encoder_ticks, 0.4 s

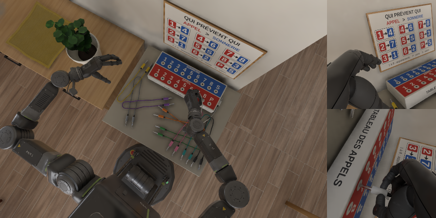R joints 84 14 -102 81 11 -33 13, 638 75 102, 87 -9 -49, 10 99 1, 2, tips 18 35 106, 18 57 108, 6 46 62, -10 44 56, -22 42 51. L joints 129 111 -123 107 136 -33 -32, 425 442 227, 46 -54 -71, -83 2 -55, 96, tips 15 12 123, 21 -106 124, 4 -106 125, -13 -107 122, -28 -104 102. Torso joints 272. Base. Camera 339 71 1050, 12 10 -99, 64 -77 0
3002,2202,886,2971,2172,1668,2193,2,18,35,106,18,57,108,6,46,62,-10,44,56,-22,42,51,3514,3308,650,3264,3591,1677,1680,96,15,12,123,21,-106,124,4,-106,125,-13,-107,122,-28,-104,102,272,0,0,2048

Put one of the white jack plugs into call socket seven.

2990,2200,890,2964,2158,1671,2196,0,19,46,100,20,47,101,6,46,62,-10,43,55,-21,42,51,3514,3308,650,3263,3592,1676,1680,96,15,12,123,21,-106,124,4,-106,125,-13,-107,122,-28,-104,102,272,0,0,2048
